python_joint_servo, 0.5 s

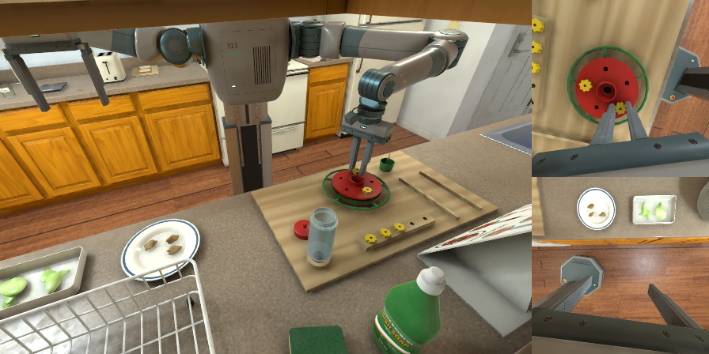R joints 19 105 5 125 -64 101 -145, 353 -489 316, 0 0 -100, 0 -100 0, 128. L joints 88 54 -97 125 84 -84 13, 488 262 67, -1 0 -100, -85 -53 1, 24. Torso joints 780. Base. Camera 1059 -147 519, -79 16 -59, 22 98 -3
right.servo_j([0.324, 1.825, 0.091, 2.173, -1.124, 1.766, -2.525])
right.gripper.move(0.128)
left.servo_j([1.531, 0.948, -1.686, 2.178, 1.471, -1.464, 0.228])
left.gripper.move(0.024)
torso.move(0.780)
base.move(0.000, 0.000, 0.000)

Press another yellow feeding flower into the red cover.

right.servo_j([0.313, 1.829, 0.097, 2.171, -1.124, 1.760, -2.526])
left.servo_j([1.501, 0.945, -1.697, 2.170, 1.437, -1.444, 0.227])
left.gripper.move(0.000)
